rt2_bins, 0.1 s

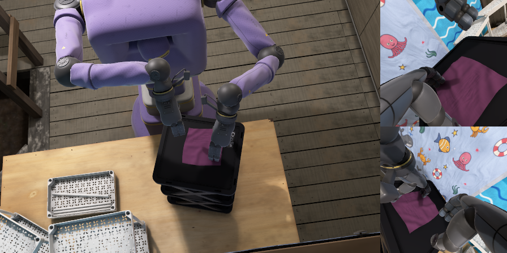R 513 68 499, 0 1 -100, 100 8 0, 40, tips 17 12 106, 26 68 107, 7 68 107. L 571 186 410, 2 -2 -100, -94 34 -3, 83, tips 17 12 103, 26 -90 107, 7 -90 107. Camera 977 131 1628, -37 -2 -93, 12 99 -7

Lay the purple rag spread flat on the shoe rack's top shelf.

0 128 128 128 128 128 128 132 128 128 128 128 128 128 128 128 128 128 128 129 128 128 128 2 128 127 128 128 128 128 128 128 128
